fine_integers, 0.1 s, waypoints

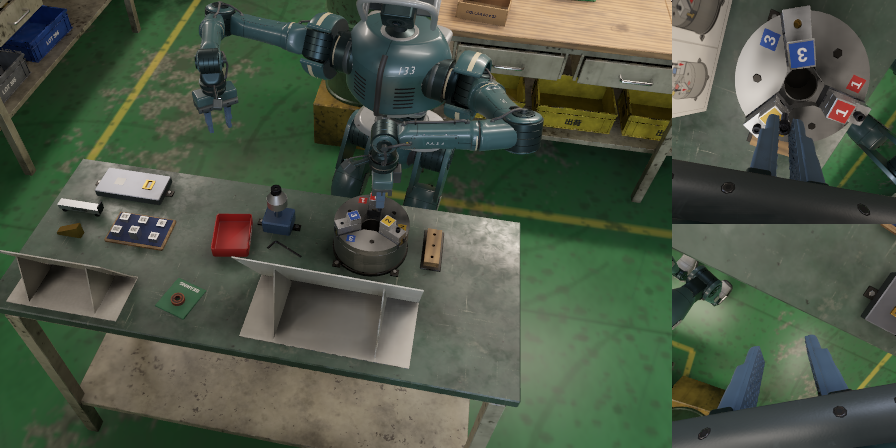R 349 -391 208, 1 0 -100, 81 -59 1, 42. L 419 127 213, -1 1 -100, -91 -41 1, 11. Base. Camera 1415 486 1326, -59 -29 -75, -44 90 1
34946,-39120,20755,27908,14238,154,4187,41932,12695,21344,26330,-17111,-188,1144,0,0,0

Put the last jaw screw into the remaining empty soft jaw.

34989,-39050,20758,27996,14075,125,4114,43878,9406,21457,28155,-13823,-51,41,-55,-25,8
